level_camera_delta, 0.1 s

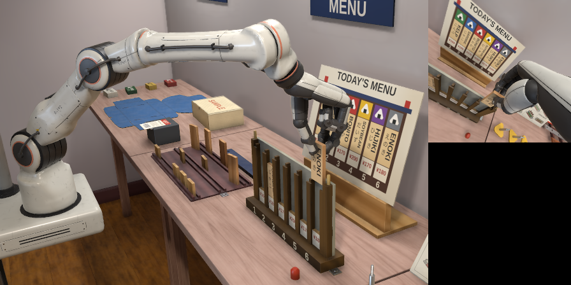R 204 436 1077, 3 100 2, 91 -3 41, 5, tips 21 53 176, 33 79 178, 9 79 178, -14 60 80, -31 59 72. Base. Camera 732, -3 36 93, 100 8 0

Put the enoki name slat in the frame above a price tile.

R500511500500500500495t500514496i499493497m500493497r500500500l501500500 B500500500
